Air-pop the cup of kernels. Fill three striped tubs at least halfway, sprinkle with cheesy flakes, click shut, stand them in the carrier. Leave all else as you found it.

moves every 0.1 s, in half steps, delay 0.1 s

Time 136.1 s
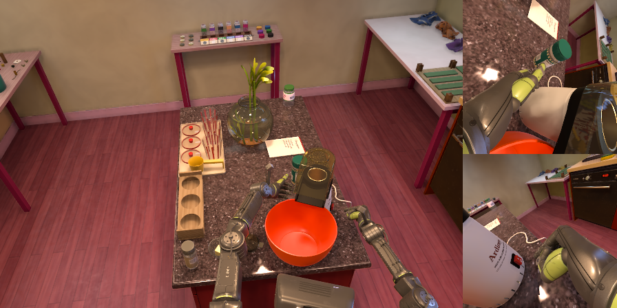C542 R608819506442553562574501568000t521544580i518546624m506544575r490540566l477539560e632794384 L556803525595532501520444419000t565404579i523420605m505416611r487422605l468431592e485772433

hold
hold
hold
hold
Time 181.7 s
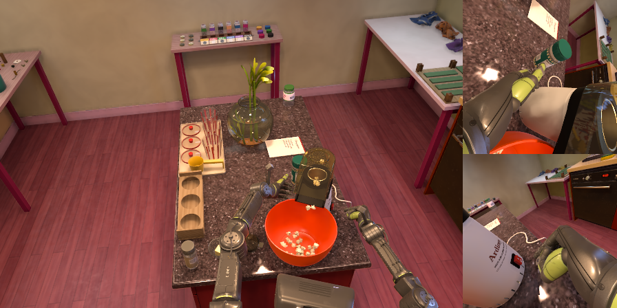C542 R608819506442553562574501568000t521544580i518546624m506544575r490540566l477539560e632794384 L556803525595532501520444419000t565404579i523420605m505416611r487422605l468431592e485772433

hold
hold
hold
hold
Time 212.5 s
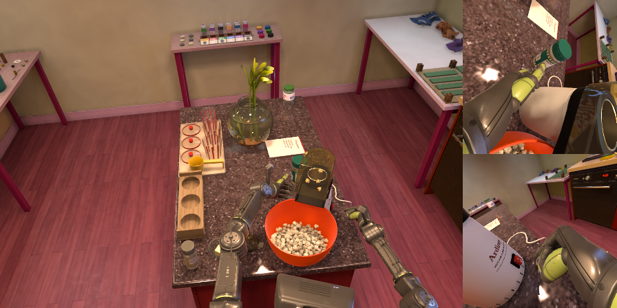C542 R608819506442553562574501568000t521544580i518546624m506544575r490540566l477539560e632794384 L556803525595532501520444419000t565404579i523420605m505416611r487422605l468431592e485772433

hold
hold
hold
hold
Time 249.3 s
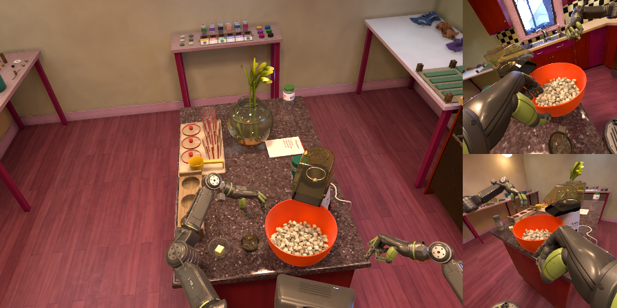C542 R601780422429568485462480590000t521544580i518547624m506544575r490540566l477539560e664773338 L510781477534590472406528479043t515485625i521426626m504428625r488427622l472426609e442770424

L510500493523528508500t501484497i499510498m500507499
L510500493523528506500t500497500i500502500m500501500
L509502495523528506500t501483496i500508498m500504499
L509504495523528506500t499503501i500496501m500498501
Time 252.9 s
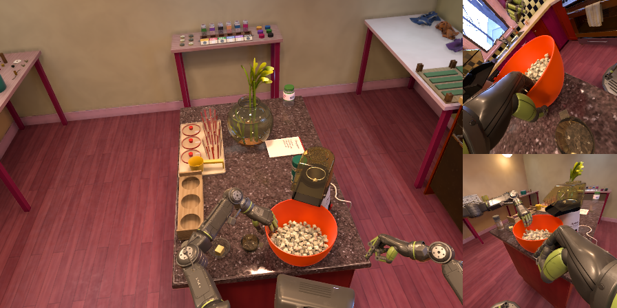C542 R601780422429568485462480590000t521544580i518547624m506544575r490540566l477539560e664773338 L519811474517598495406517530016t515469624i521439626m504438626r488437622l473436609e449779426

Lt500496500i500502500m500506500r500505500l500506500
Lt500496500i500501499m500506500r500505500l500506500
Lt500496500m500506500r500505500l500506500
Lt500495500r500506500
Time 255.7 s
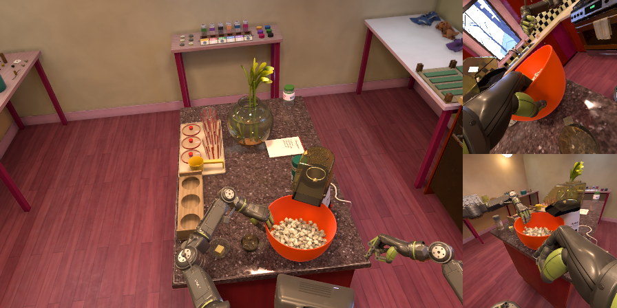C542 R601780422429568485462480590000t521544580i518547624m506544575r490540566l477539560e664773338 L518807475531594490410533528000t517458623i521444625m504450625r488453621l472450609e448781425

L489496470501500496500t500464478i498521490m501510495
L481496449502498493500
L475494434502498491500e432508457
L471494425502500493500
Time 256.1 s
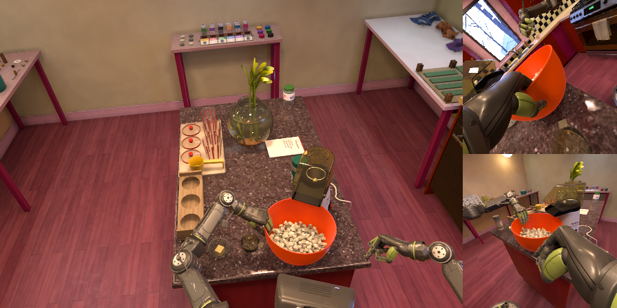C542 R601780422428568485462480590000t521544580i518547624m506544575r490540566l477539560e664773338 L517807469533594490410534527000t517458623i520444625m505449625r488453621l473450609e441783421

L470496423502500493500
L473494425502498493500
L470492431502498493500
L463482450502494493500
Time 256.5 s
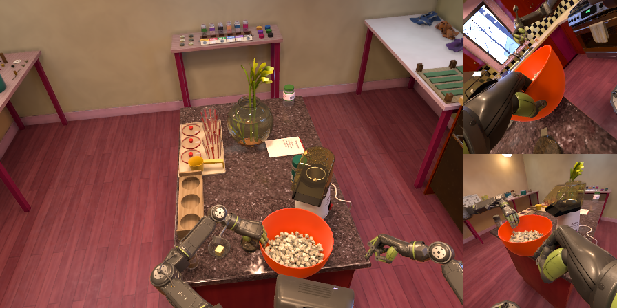C542 R601780422429568485462480590000t521544580i518547624m506544575r490540566l477539560e664773338 L510806452535593493411536527000t517458623i520444625m505449625r488453621l473450609e426783409

L454472469500490494500
L445462490501484496500
L440460509501480496500
L438466522499478496500
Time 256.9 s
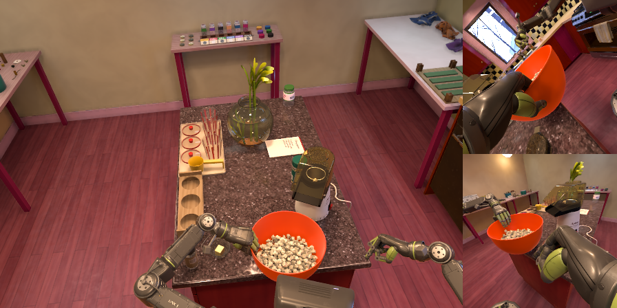C542 R601780422429568485462480590000t521544580i518547624m506544575r490540566l477539560e664773338 L501801446538592497410538520000t517458623i520444625m506449625r488453621l472449609e415778398

L437474528499476498500
L439486534499474498500t499464479l501502499
L439492542499472498500
L443496547501470498500
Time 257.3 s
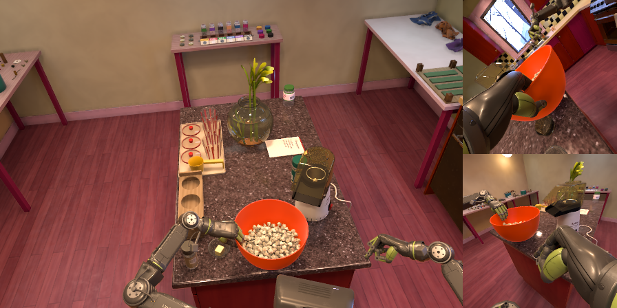C542 R601780422429568485462480590000t521544580i518547624m506544575r490540566l477539560e664773338 L488797452538592503408538503000t517458623i520444625m506449625r488453621l473450609e410773391

L446498551501470498500
L454498557501470498500
L462496563501470498500e505500511
L465494566501470498500e509502516
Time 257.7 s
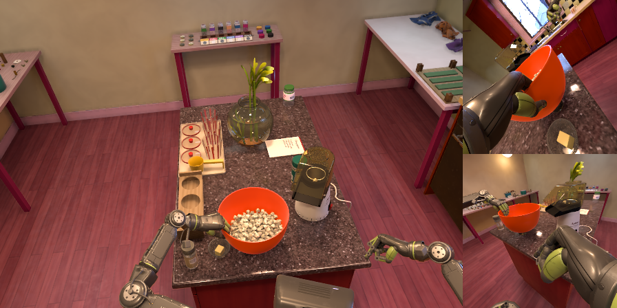C542 R601780422429568485462480590000t521544580i518547624m506544575r490540566l477539560e664773338 L476797464537592511409538482000t517458623i520444625m505450625r488453621l473450609e409772389

L468496565501470498500e509502518
L477498567501470498500
L488498570504470499500
L502500572504472499500t498464479l502502499
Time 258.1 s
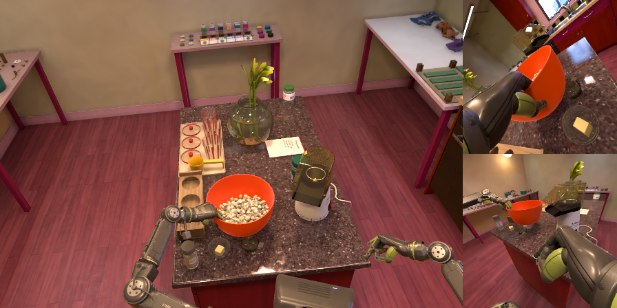C542 R601780422429568485462480590000t521544580i518547624m506544575r490540566l477539560e664773338 L469797480534593518416538462000t517458623i520444625m505450625r488453621l473450609e411772393

L510504574502472499500
L514506573502472499500
L515510568504472499500
L511520555504478499500l501501500
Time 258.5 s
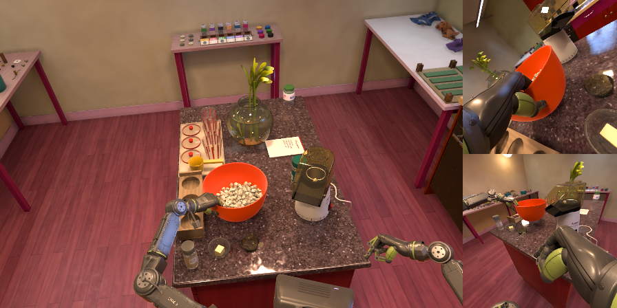C542 R601780422429568485462480590000t521544580i518547624m506544575r490540566l477539560e664773338 L470799497528593524425537445000t516458623i520444625m505450625r488453621l473450609e418775402

L508532535504486499500
L504538515504492499500
L503536503
L501524498
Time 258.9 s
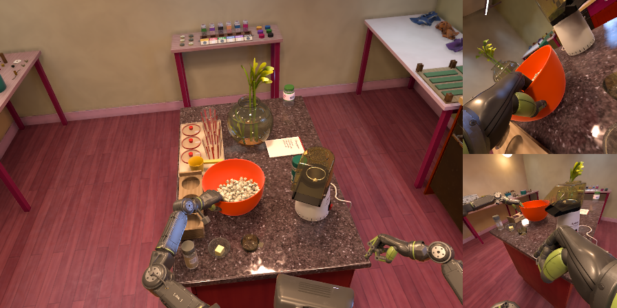C542 R601780422429568485462480590000t521544580i518547624m506544575r490540566l477539560e664773338 L471806506525593527432537437000t516458623i520444625m506450625r488453621l473450609e422778407

L501510498
L501500496506500498500
hold
hold
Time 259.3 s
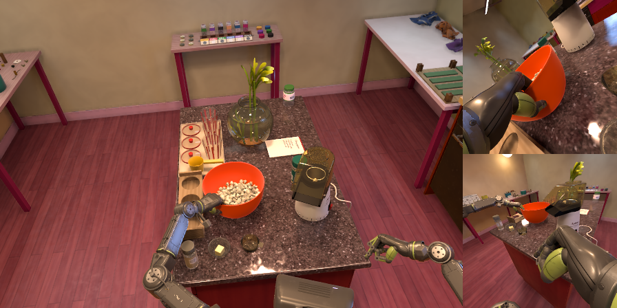C542 R601780422429568485462480590000t521544580i518547624m506544575r490540566l477539560e664773338 L471811506525593528432538437000t516458623i520444625m505450625r488453621l473450609e422780406

L501494498t497464479l500502499
hold
hold
hold
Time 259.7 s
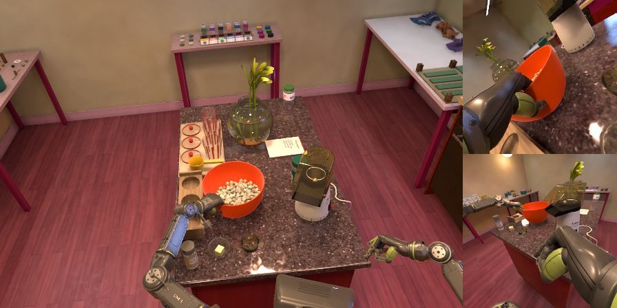C542 R601780422429568485462480590000t521544580i518547624m506544575r490540566l477539560e664773338 L472810506525592529433538437000t516458623i520444625m505450625r488453621l473450609e422780406

L503494497
hold
hold
hold
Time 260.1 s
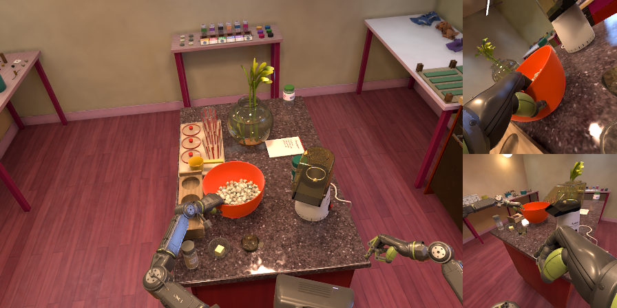C542 R601780422429568485462480590000t521544580i518547624m506544575r490540566l477539560e664773338 L472810506525592529433538437000t516458623i520444625m505450625r488453621l473450609e422780406

L501498498
L501502498
L499504498
L499504496
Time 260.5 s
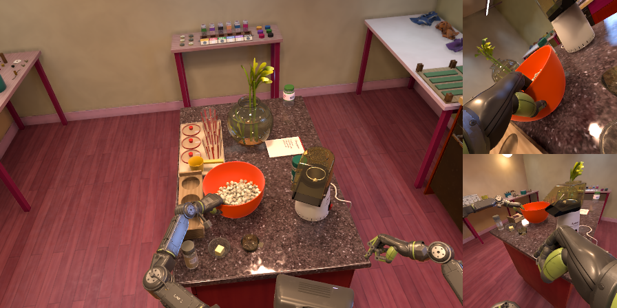C542 R601780422429568485462480590000t521544580i518547624m506544575r490540566l477539560e664773338 L472811506525592529433538437000t516458623i520444625m505450625r488453621l473450609e422781406

L501506496
L501508498
L499494498
hold
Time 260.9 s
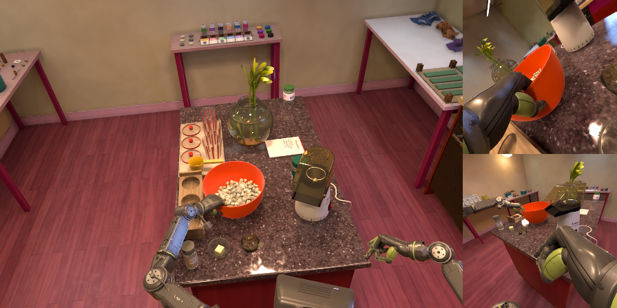C542 R601780422429568485462480590000t521544580i518547624m506544575r490540566l477539560e664773338 L472812506526592530433539437000t516458623i520444625m506449625r488453621l473450609e422781406

Lt496465479i499522489r500502499l502502499
hold
hold
Li498520490l501502499
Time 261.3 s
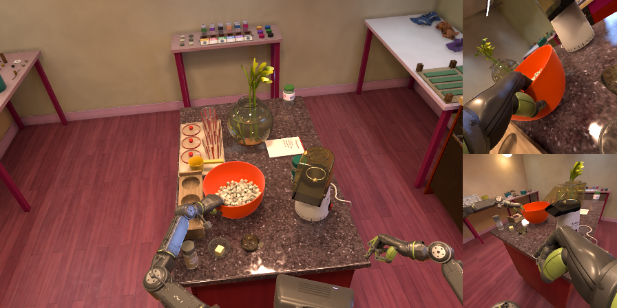C542 R601780422429568485462480590000t521544580i518547624m506544575r490540566l477539560e664773338 L472812506525592529433539437000t516458623i522444625m506449625r488453621l473450609e422781406

L501498498500500500500t497476488i498513494m499507496r500501499l500501500
Lt499494498i500503499m500502499r500501500
Lt500502500i502499500m501499500r500499500l500499500
Lt500504500i501497500m501497500r500496500l500497500
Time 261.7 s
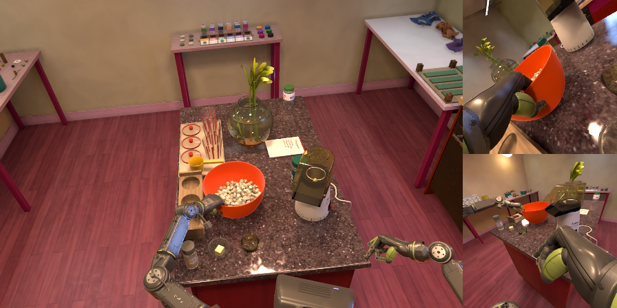C542 R601780422429568485462480590000t521544580i518547624m506544575r490540566l477539560e664773338 L472812506525592529432538437000t516458624i521443625m505449625r488452621l473450609e422781406

Lt499506500i501494500m501490500r500492500l499490501
Lt499518500i501482500m500476501r500480500l500477500
Li500480500m499482500l500483500
Lt499511500i499490500m498490499r500489500l501491499
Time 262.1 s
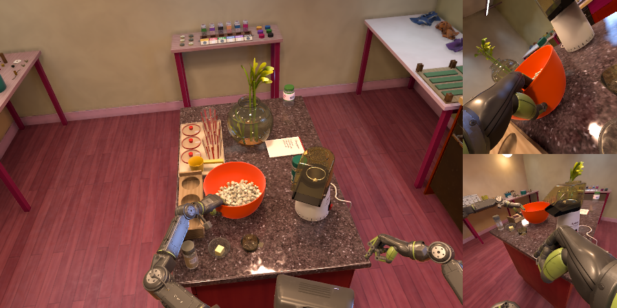C542 R601780422429568485462480590000t521544580i518547624m506544575r490540566l477539560e664773338 L472812506525592529432538437015t516467624i522436625m506438626r487443621l472439610e422781406

Li499501500m499500499r500493500l500496500
hold
Li500504500m500501500
hold
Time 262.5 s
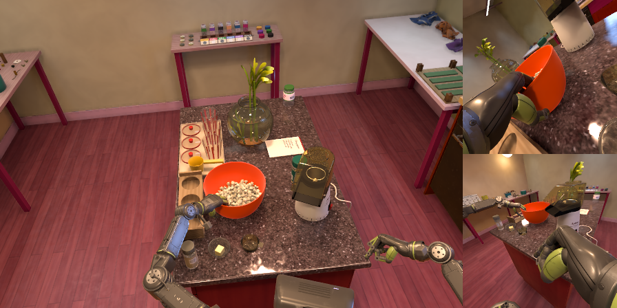C542 R601780422429568485462480590000t521544580i518547624m506544575r490540566l477539560e664773338 L472812506525592529433538437035t515478624i521427625m505428625r487429621l473427610e422781406

hold
L499484496
L498468492
L495444489
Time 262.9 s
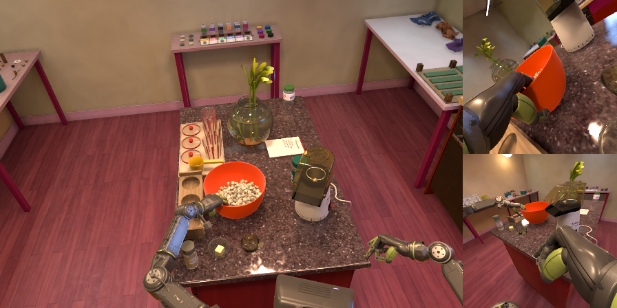C542 R601780422429568485462480590000t521544580i518547624m506544575r490540566l477539560e664773338 L472811506525592529433538437034t515478624i521429625m505429625r487428621l473426610e422781406

L492428488
L492418486
L492422486
L495440489
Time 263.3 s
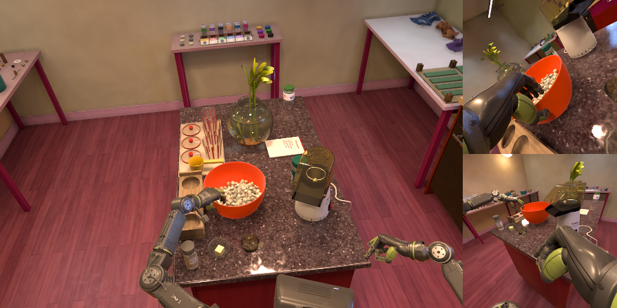C542 R601780422429568485462480590000t521544580i518547624m506544575r490540566l477539560e664773338 L470797504525592529433539437034t515478624i521429625m504429625r487428621l473426610e420776405

L496460493
L499480496
hold
L499498498
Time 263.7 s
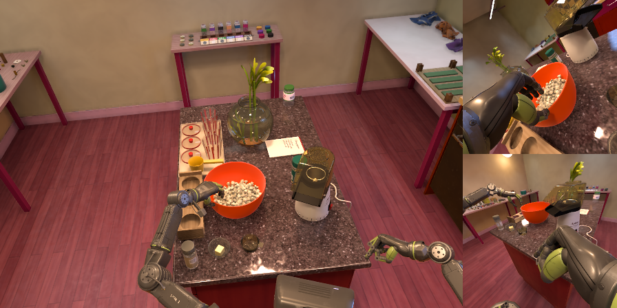C542 R601780422429568485462480590000t521544580i518547624m506544575r490540566l477539560e664773338 L469788503525592529432538437034t515478624i521429625m504429625r487428621l473426610e420773406

hold
hold
hold
L499498496
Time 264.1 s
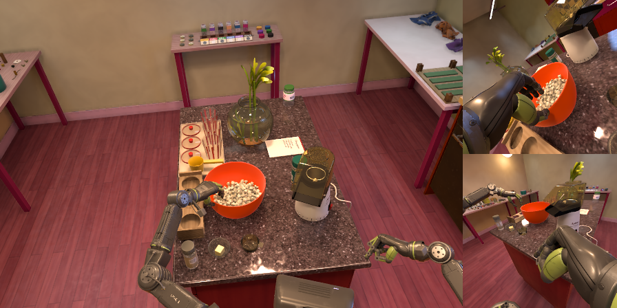C542 R601780422429568485462480590000t521544580i518547624m506544575r490540566l477539560e664773338 L469788503525592529432538437034t515478624i521429625m504429625r487428621l473426610e420773406

hold
hold
hold
R503484497 L498492486495502497500
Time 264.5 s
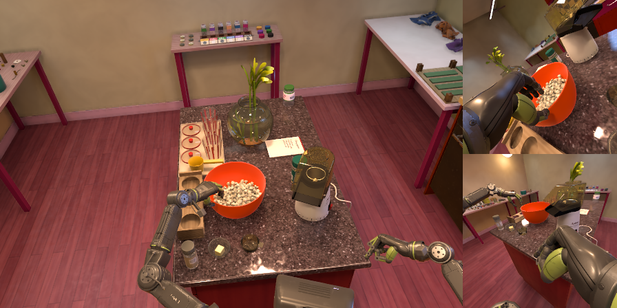C542 R601780422429568485462480590000t521544580i518547624m506544575r490540566l477539560e664773338 L469788503525592529432538437034t515478624i521429625m504429625r487428621l473426610e420773405

R505468496 L496482470490506494500
R507446494 L492468450483508490500
R508432492 L489458432475510486500
R509440493 L487452423473512485500e482478480
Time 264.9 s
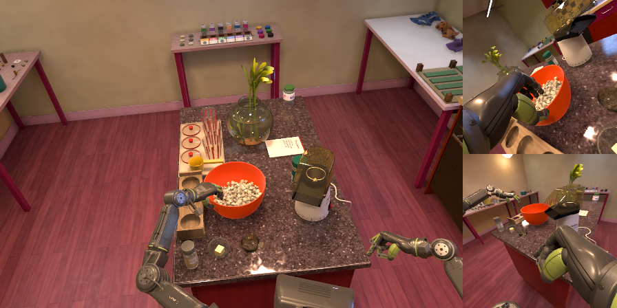C542 R602773422429568485462480590000t521544580i518547624m506544575r490540566l477539560e664771339 L468785497530593521432536437034t515478624i521429625m504429625r487428621l473426610e418772404

R507458494 L487450418470514483500e484480482
R503480497 L487450418470514483500e484482482
R501494498 L487450418470514483500
L487450418468514484500
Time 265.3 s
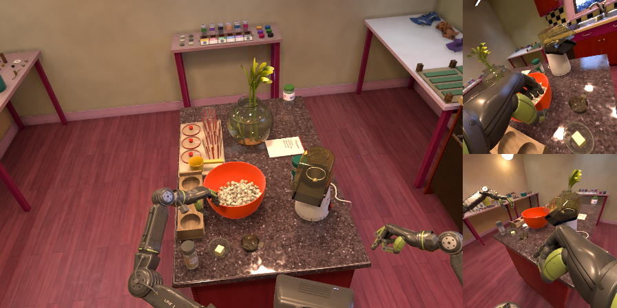C542 R603764421429569485462480590000t521544580i518547624m506544575r490540566l477539560e664769340 L466775479542591498430531436034t515478624i521429625m504429625r487428621l473426610e414768398

L487450416468514484500
L487452416470514483500
L489452418470514483500
L490454420471514485500
